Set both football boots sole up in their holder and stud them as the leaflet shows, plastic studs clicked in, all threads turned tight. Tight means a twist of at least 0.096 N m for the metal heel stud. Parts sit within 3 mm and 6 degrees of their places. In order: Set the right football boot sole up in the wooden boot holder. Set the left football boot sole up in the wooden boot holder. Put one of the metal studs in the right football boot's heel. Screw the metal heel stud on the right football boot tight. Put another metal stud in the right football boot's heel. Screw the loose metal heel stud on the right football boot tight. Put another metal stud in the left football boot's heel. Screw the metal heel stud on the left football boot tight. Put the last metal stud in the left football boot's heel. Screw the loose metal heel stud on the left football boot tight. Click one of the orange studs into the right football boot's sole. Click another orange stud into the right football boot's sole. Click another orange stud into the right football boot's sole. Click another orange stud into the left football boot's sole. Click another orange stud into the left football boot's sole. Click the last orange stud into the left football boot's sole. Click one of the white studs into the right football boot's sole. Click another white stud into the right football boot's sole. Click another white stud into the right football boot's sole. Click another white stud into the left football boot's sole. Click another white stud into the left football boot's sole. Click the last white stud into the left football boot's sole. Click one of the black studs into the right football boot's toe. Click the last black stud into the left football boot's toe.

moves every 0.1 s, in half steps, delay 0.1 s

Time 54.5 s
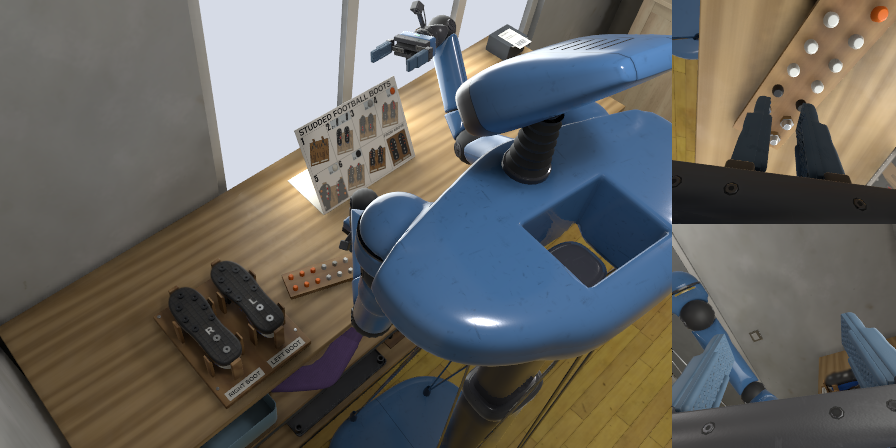C552 R541738556436487424424524560094e599786535 L531872511499600503430497572025e533819429

L560526529498536500500
L560530529498534500500
L553540526498530500500
L542550520498524500500
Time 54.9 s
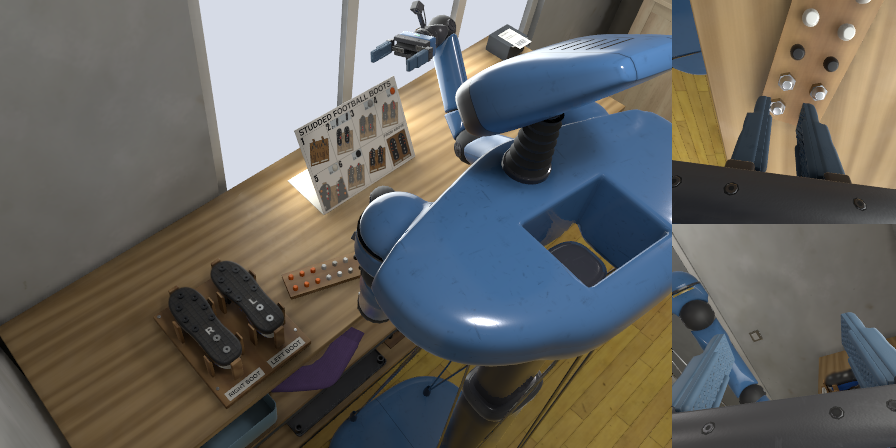C552 R541738556436487424424524560094e599786535 L545878517499600501452499588025e536816438

L525548512500514500500
L508538503
L498522500
hold
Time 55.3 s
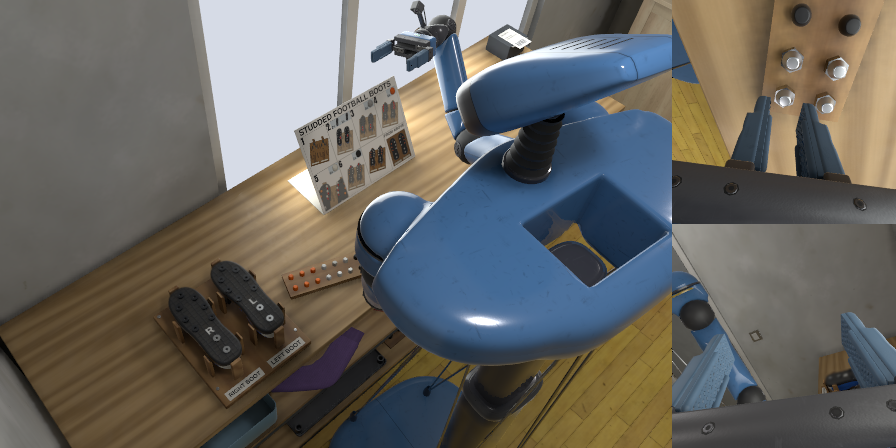C552 R541738557436487424424524560094e599786535 L551888520499600500463500593025e539814443

hold
hold
L498512498500502500500
L495522495
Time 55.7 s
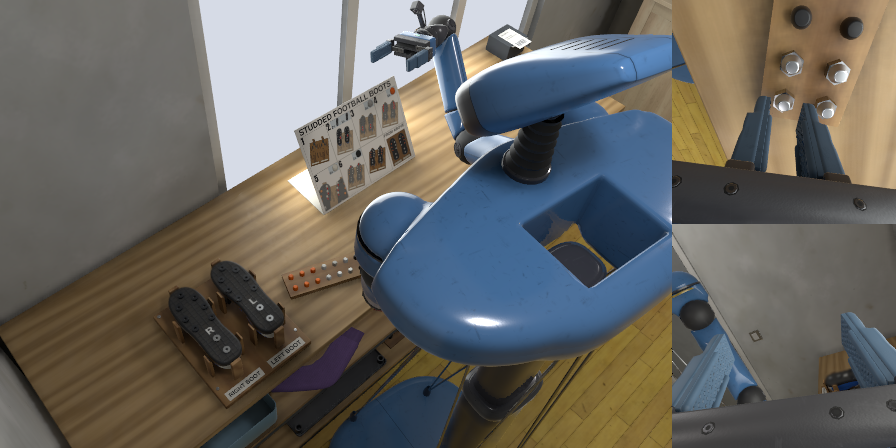C552 R541738556436487424424524560094e599786535 L550889520499600500463500593025e539814443

L495524495
L498520498
L500510498
hold
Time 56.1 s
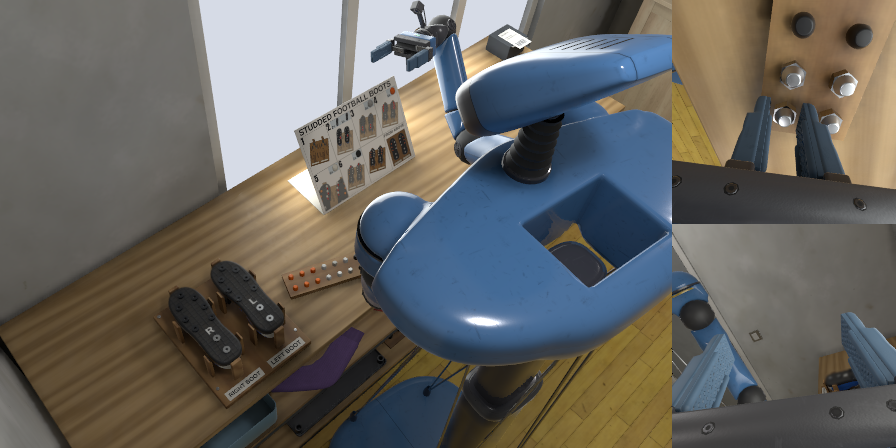C552 R541738556436487424424524560094e599786535 L550894520499600500464500593025e539814444

L500500498
L500500498500500500475
hold
L500500500
hold
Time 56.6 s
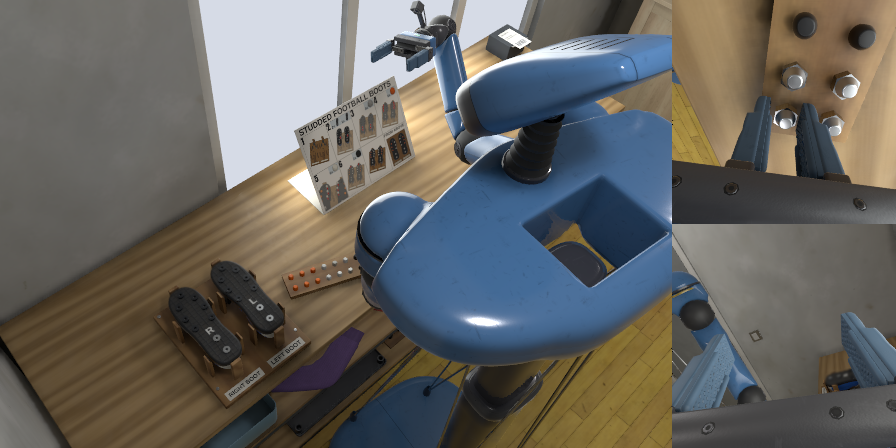C552 R541738556436487424424524560094e599786535 L550895519499600500464500593025e539814443

hold
hold
L500496500
L500488500
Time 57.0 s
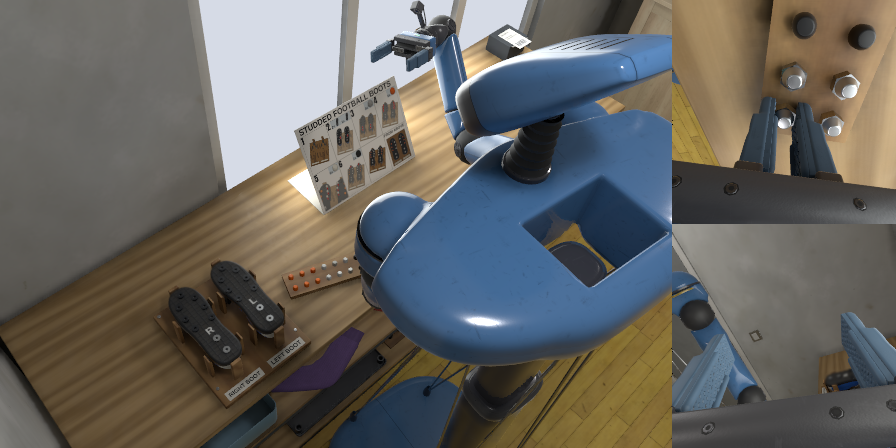C552 R541738556436487424424524560094e599786535 L550895520499600500464500593017e539814443

L498478498
L496468497500498500500
L491464493500492500500
L484462486500486500500
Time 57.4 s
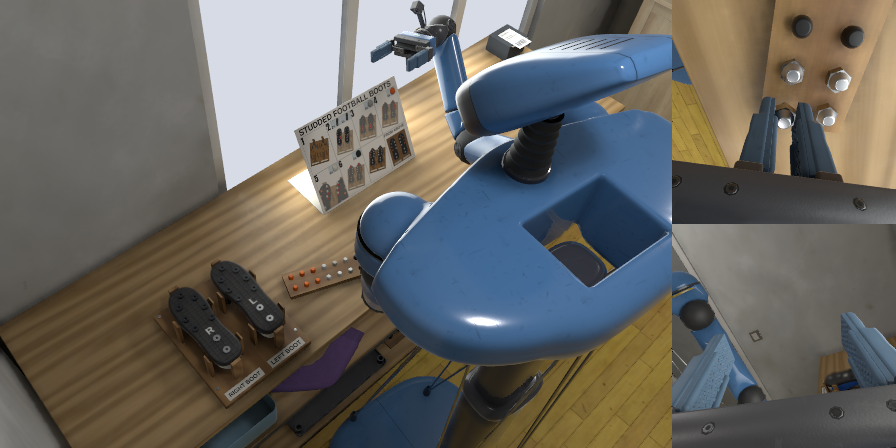C552 R541738556436487424424524560094e599786535 L549889519499600500462500593017e538814442

L475464478500480500500
L468470473500472500500
L462478466498466500500
L459482464498464500500
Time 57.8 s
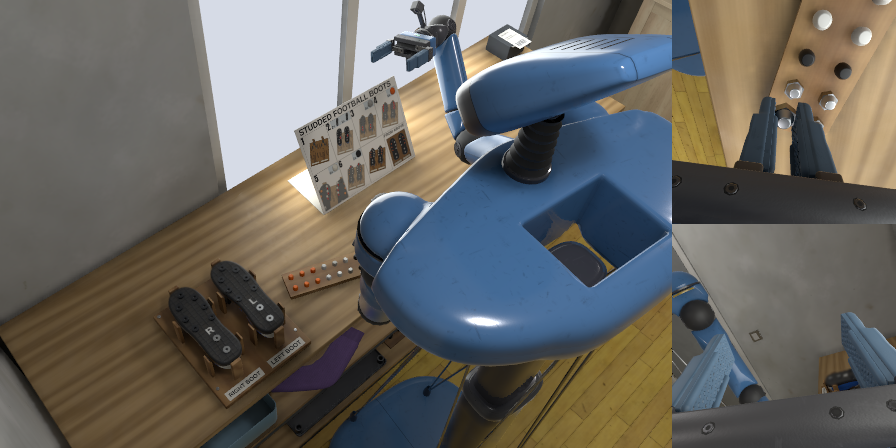C552 R541738556436487424424524560094e599786535 L543882514500600500446500584017e536817435

L457484463500464500500
L457484463500464500500
L457482463500464500500
L457482463498464502500
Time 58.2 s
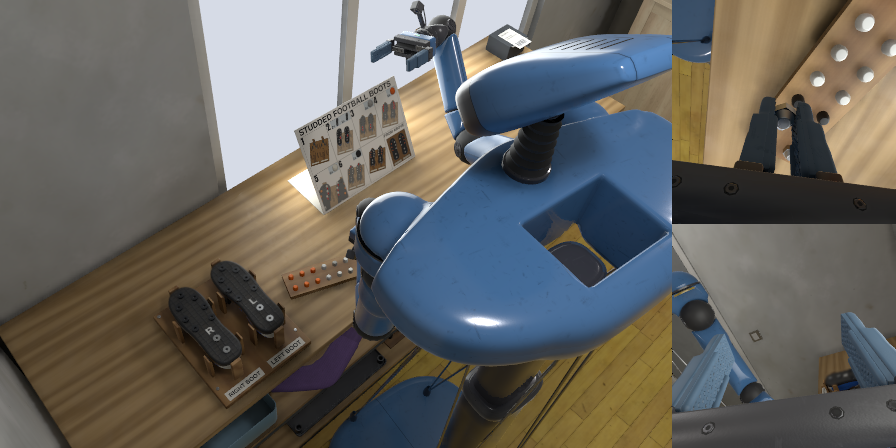C552 R541738556436487424424524560094e599786535 L533878506500600500425500566017e533820427

L457482463498464502500
L457482465500464500500
L457484463500464500500
L457484463500464500500
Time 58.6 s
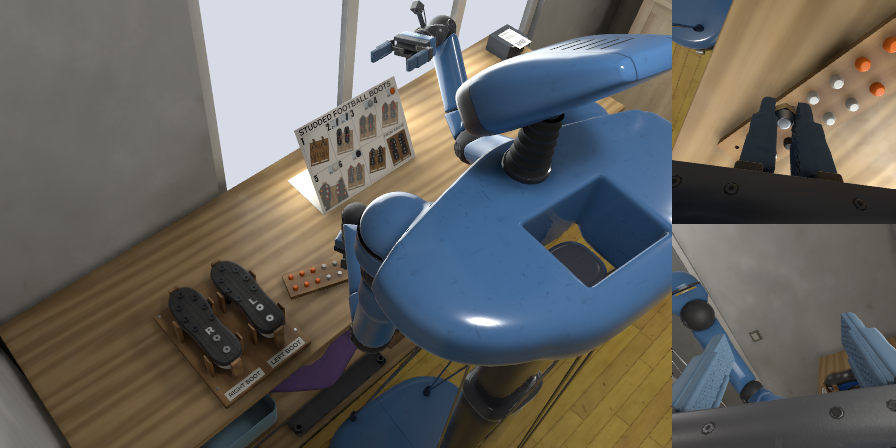C552 R541738556436487424424524560094e599786535 L523874498500600500409500542017e532821419

L457482463500464500500
L457482463498464502500
L457482463498464502500
L459482464500464500500
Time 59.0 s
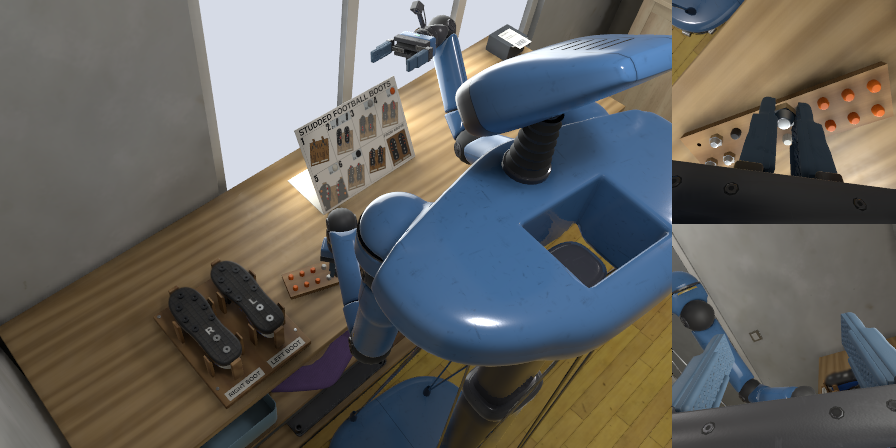C552 R541738556436487424424524560094e599786535 L514870490500600500401500515017e531822413

L459482464500462500500
L457482463500462502500
L457482465500464502500
L457482463498464500500
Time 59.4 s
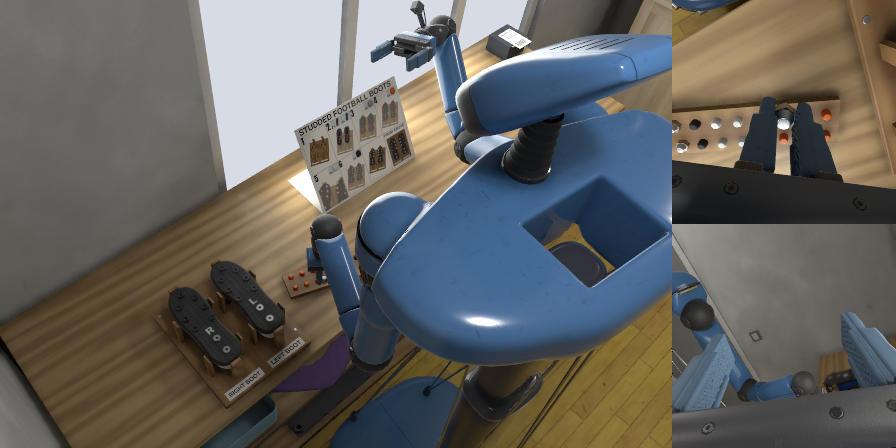C552 R541738556436487424424524560094e599786535 L504866482500600500401500486017e531822408

L457484463498464500500
L457484463500464500500
L457484463500464502500
L457484463500464502500
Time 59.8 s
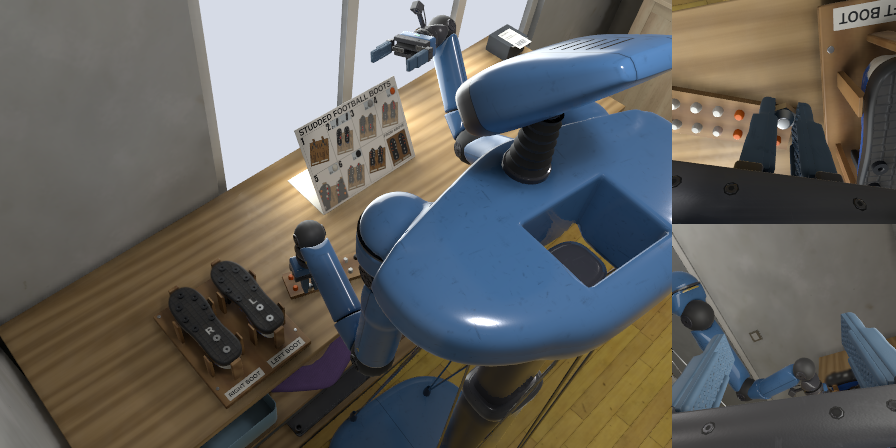C552 R541738556436487424424524560094e599786535 L494862474501600500409501459017e532822406

L457488463500464500500
L457492463500464500500
L457496463498464502500
L457498463498464502500
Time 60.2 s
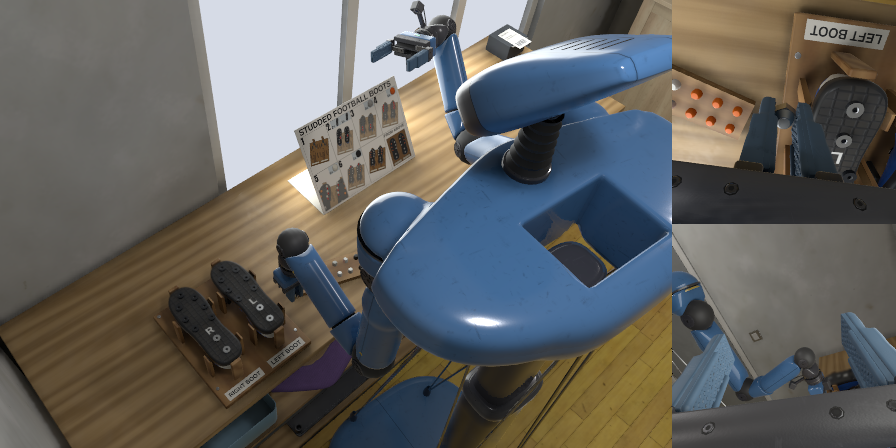C552 R541738556436487424424524560094e599786535 L484860465500600500424501435017e532822405

L457498465500464500500
L459498464500464500500
L459498464500464500500
L457498463500464502500
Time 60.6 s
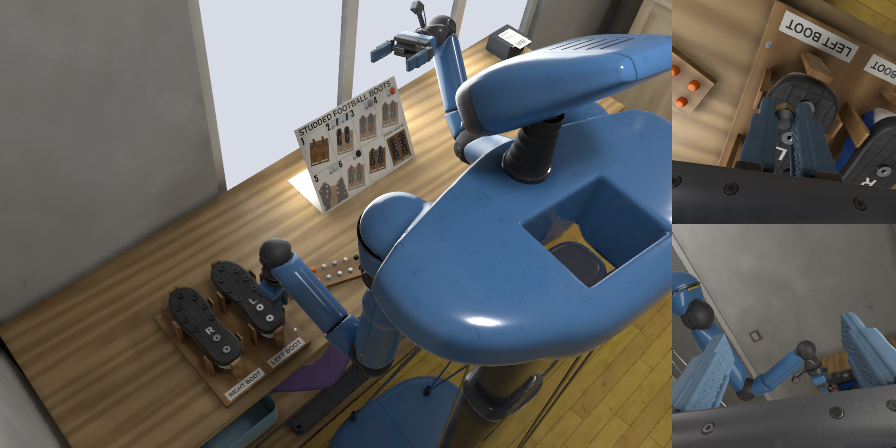C552 R541738556436487424424524560094e599786535 L475860457501600500445501417017e532822406

L457498463498464502500
L457498463498464500500
L457498465500464500500
L457500465500462500500
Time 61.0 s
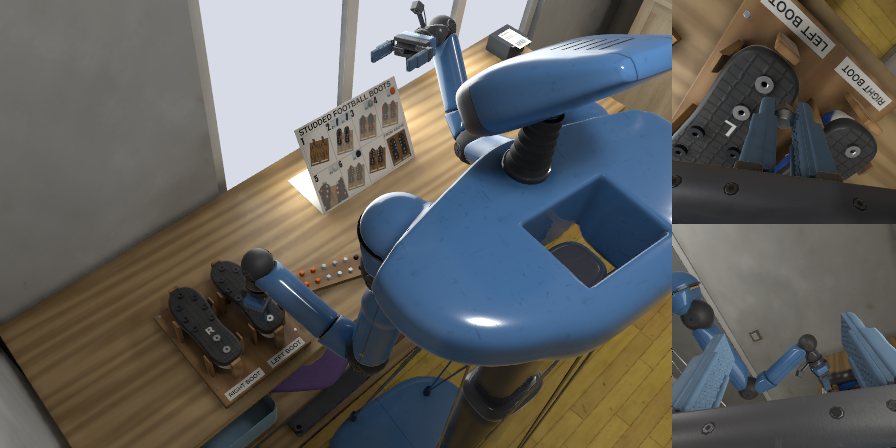C552 R541738556436487424424524560094e599786535 L465859449501600500471500404017e529822407

L457498463500464502500
L457498463500464502500
L457498463498464500500
L457498463498464500500
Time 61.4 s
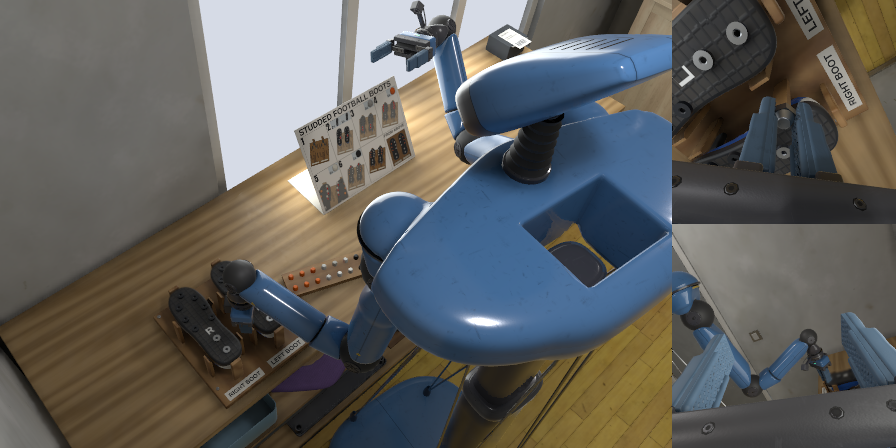C552 R541738556436487424424524560094e599786535 L455859441500600500499500400017e525822408

L461504466500466500500
L464510468500468502500
L471516476500474502500
L478522483500482500500
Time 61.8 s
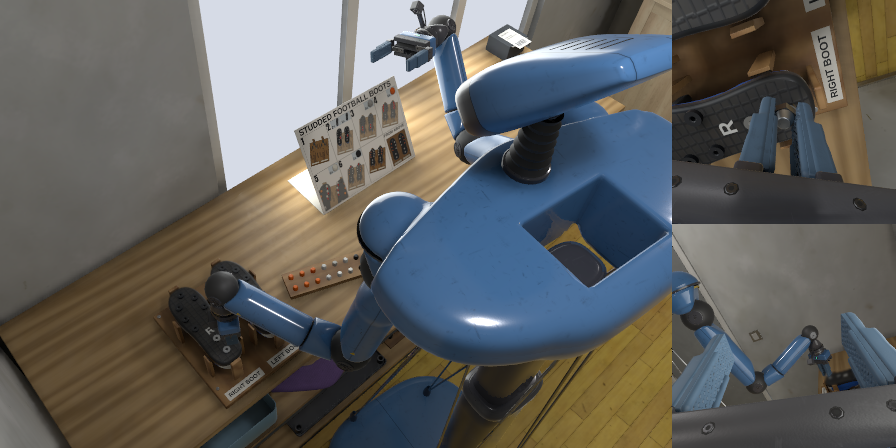C552 R541738556436487424424524560094e599786535 L446861434500600500524500403017e520821409

L486524488500490500500
L493520493
L500514498500488502500
L502506500500468500500
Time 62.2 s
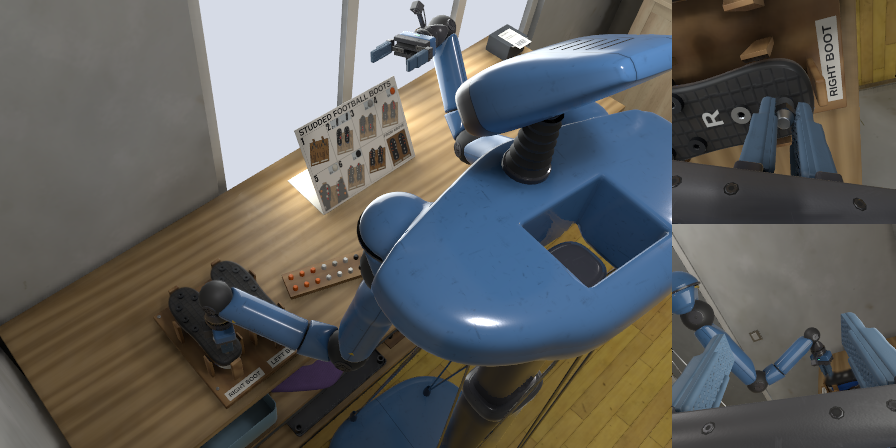C552 R541738556436487424424524560094e599786535 L444866432500600500532500405017e519821409

L500500500500466500500
hold
L500500500
L502500500500500500500
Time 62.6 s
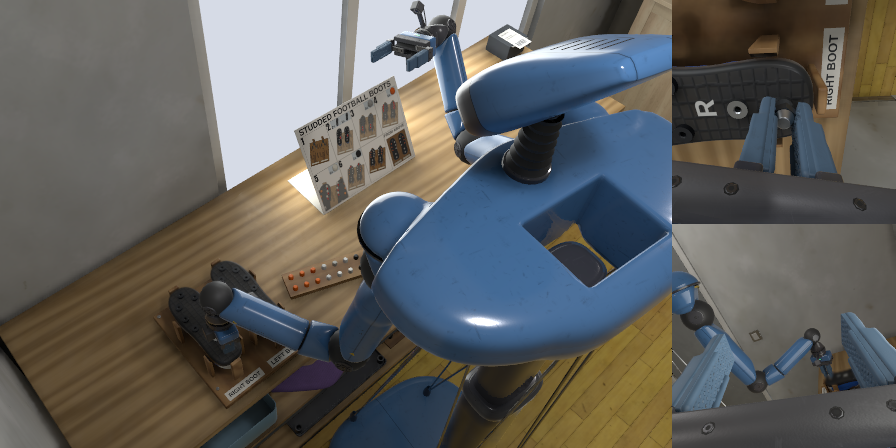C552 R541738556436487424424524560094e599786535 L444866432500600500548500412017e519821409

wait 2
L498506500
L496512497
L496512497
L498510500500506500500
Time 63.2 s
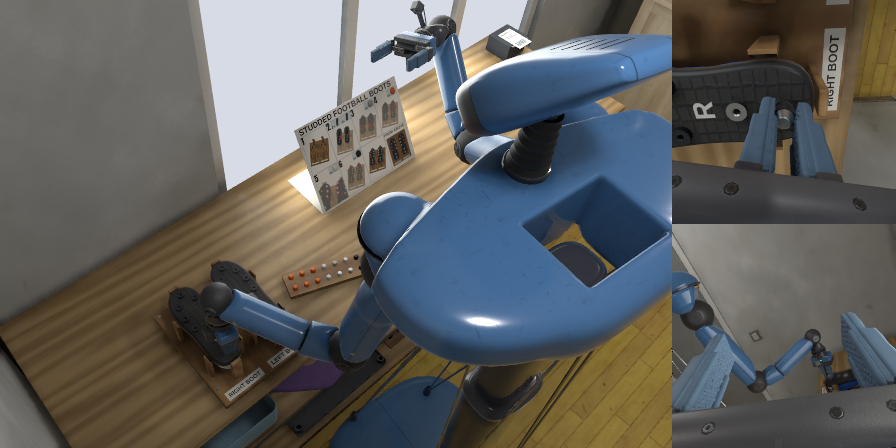C552 R541738556436487424424524560094e599786535 L444868432500600500548500412017e519821409

L500506500500542500500
L500504500500580500500
L500504500500598500500
L500504500500602500500
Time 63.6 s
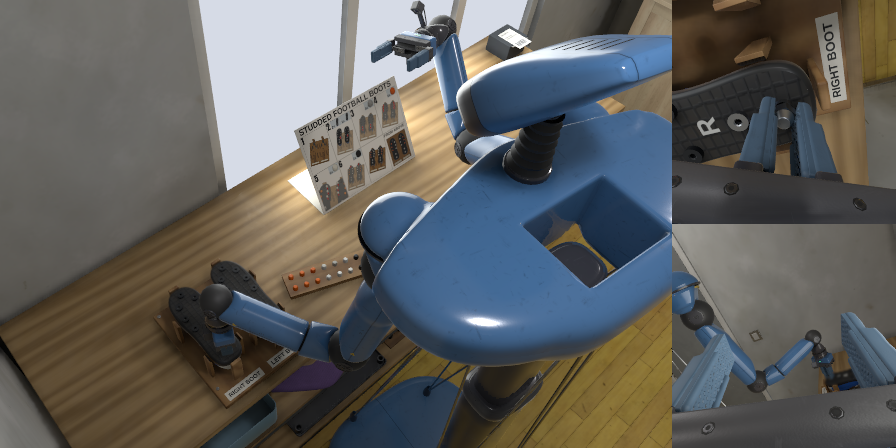C552 R541738556436487424424524560094e599786535 L443869432500600500519500402017e519821409

L500504500500600500500
L500504500500600500500
L500504500500602500500
L500504500500602500500
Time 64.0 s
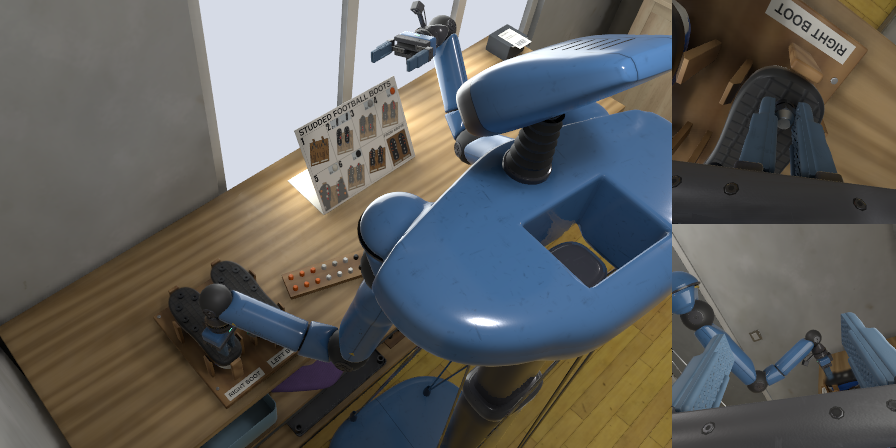C552 R541738556436487424424524560094e599786535 L443869432501600500445500416017e519821409

L500504502500600500500
L500504502500600500500
L500504502502602500500
L500502500502602500500
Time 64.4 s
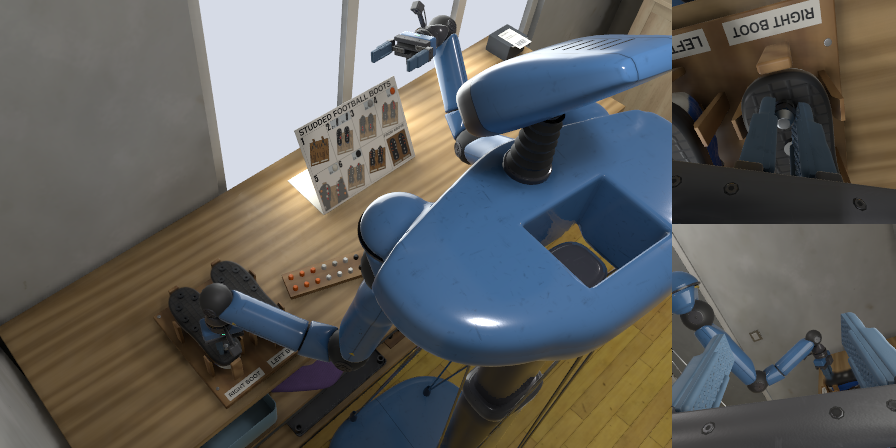C552 R541738556436487424424524560094e599786535 L443869432500600499403500478017e519821409

L500502500500600500500
L502502502500600500500
L502502502500602500500
L500502500500602500500
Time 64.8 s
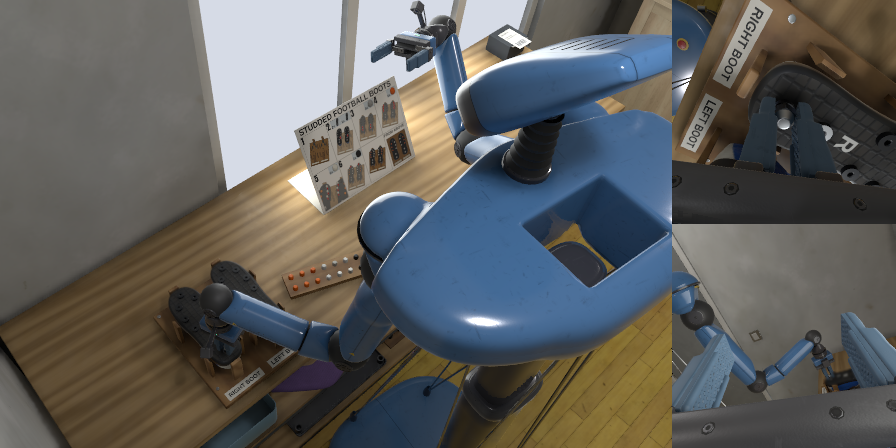C552 R541738556436487424424524560094e599786535 L443869432500600499414500552017e519821409

L500502500500600500500
L500502500500592500510
L500502500500558500509
hold
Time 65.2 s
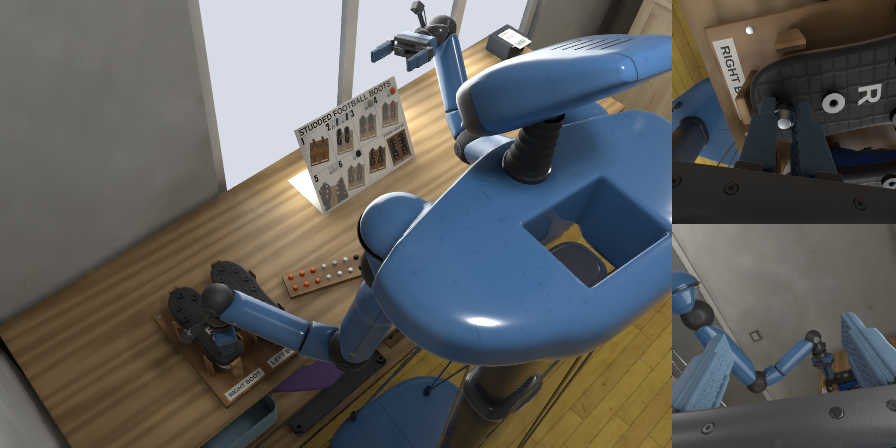C552 R541738556436487424424524560094e599786535 L443869432499600500472500596017e519821409

L500502500500504500500
hold
hold
L500500498500492500500
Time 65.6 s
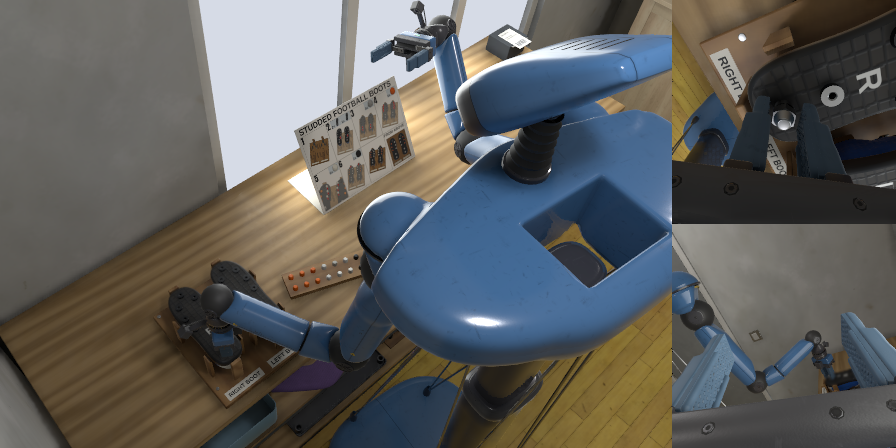C552 R541738556436487424424524560094e599786535 L443869432499600500482500598026e519821409

L502500498500454500500
L502500500500416500500
L500498500500400500500
L498498500500396500500
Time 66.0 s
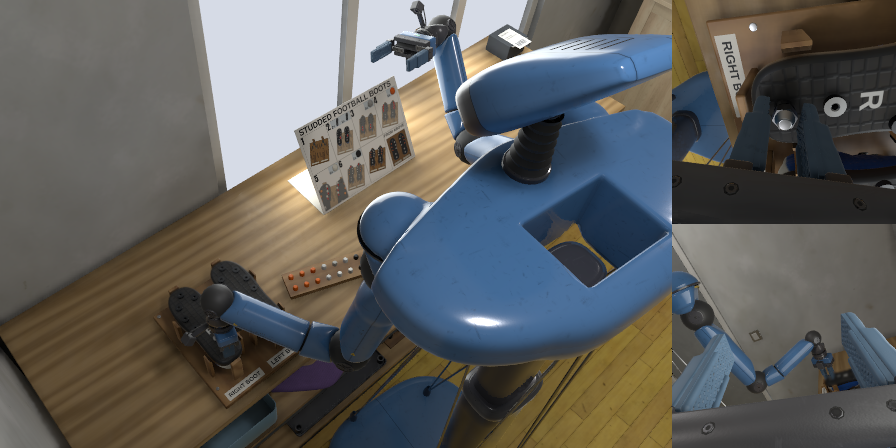C552 R541738556436487424424524560094e599786535 L443869432500600500450500586026e519821409

L500500500500394500500
L500500500500396500500
L500500500500396500500
L500498500500396500500
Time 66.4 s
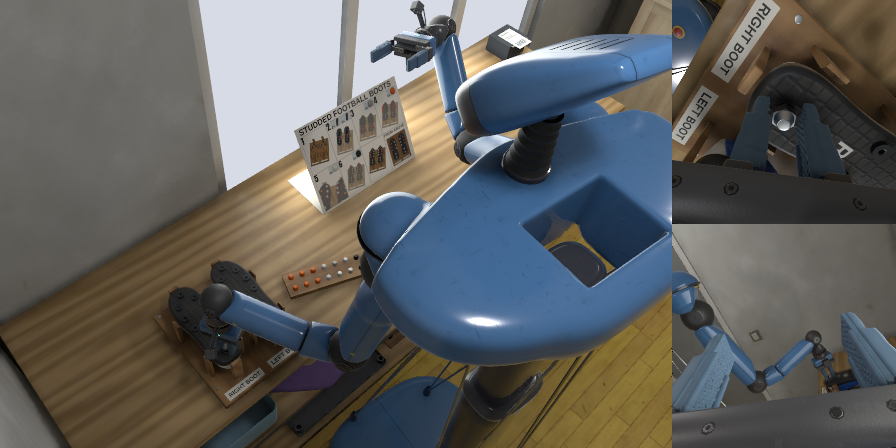C552 R541738556436487424424524560094e599786535 L443869432500600499403500524026e519821409

L502500498500396500500
L500500500500394500500
L500500500500394500500
L500498500500396500500
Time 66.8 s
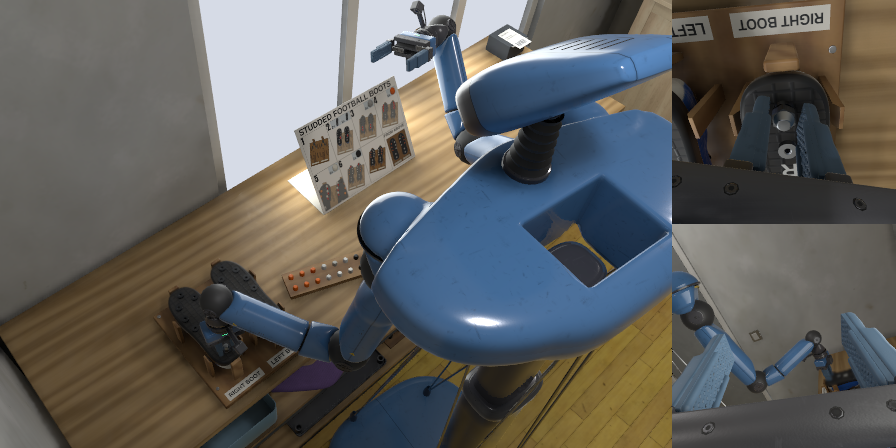C552 R541738556436487424424524560094e599786535 L443869432500600500416500446026e519821409

L500500500500396500500
L500500500500396500500
L502500500500396500500
L500498498500396500500
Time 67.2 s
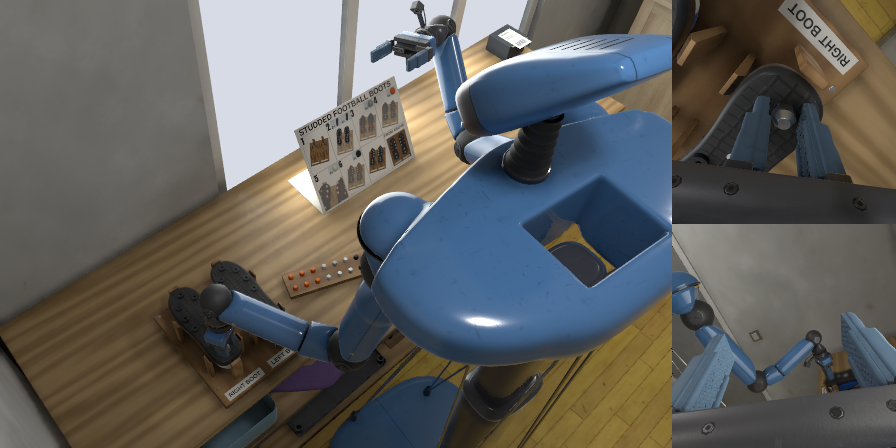C552 R541738556436487424424524560094e599786535 L443869432501600500480500402026e519821409

L500500498500396500500
L500500500500396500500
L500500500500394500500
L500498500500394500500
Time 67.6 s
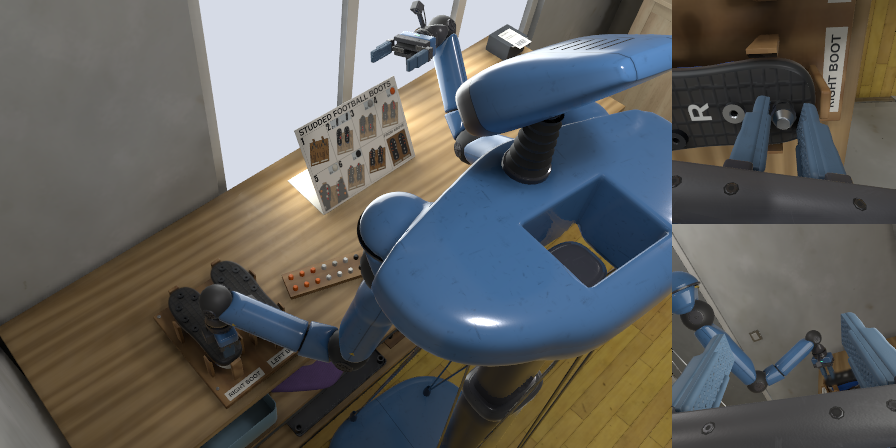C552 R541738556436487424424524560094e599786535 L443869432501600500557500418026e519821409

L500498500500396500500
L500500500500396502500
L500500500500396502500
L502500500500396500500
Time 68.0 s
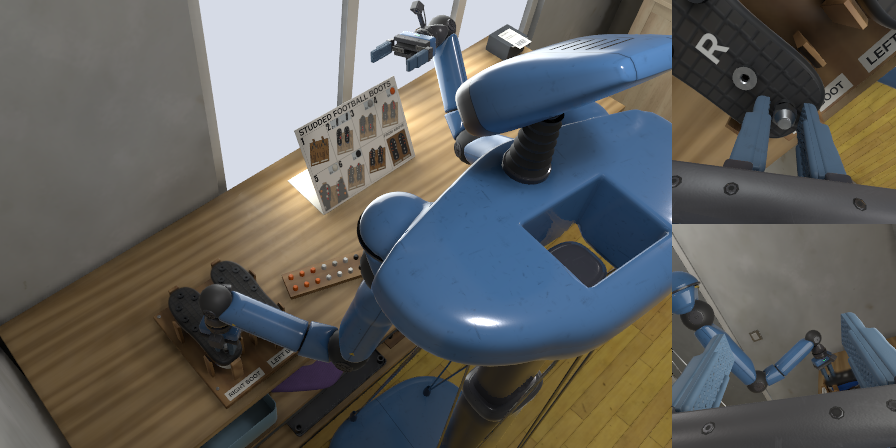C552 R541738556436487424424524560094e599786535 L443869432500600500599500484026e519821409

L500500500500396500500
L500500500500404500500
L500498500500440500500
L500498500500480500500
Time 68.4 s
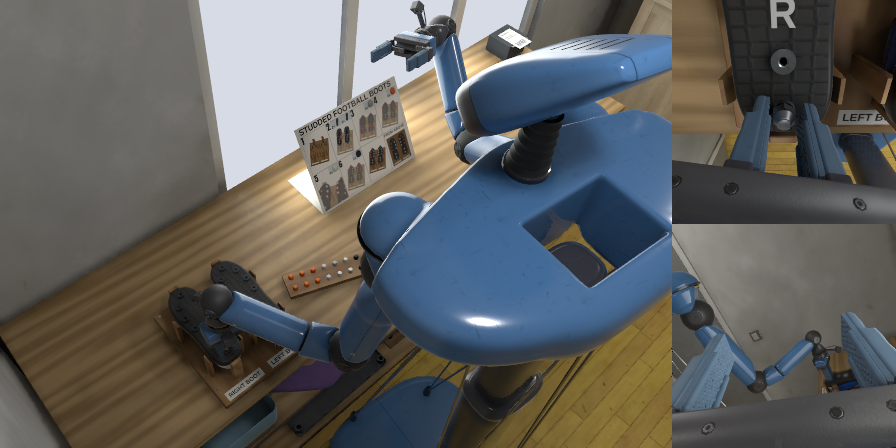C552 R541738556436487424424524560094e599786535 L443869432500600500581500558026e519821409

hold
L500500500500500500486
hold
hold
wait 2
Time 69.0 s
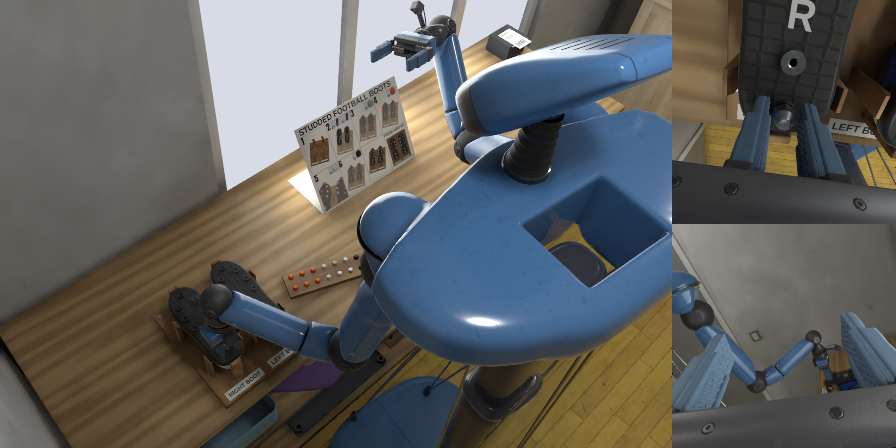C552 R541738556436487424424524560094e599786535 L443869432500600500576500566026e519821409

hold
L500500498500508500500
L500500498500546500500
L500500500500584500500
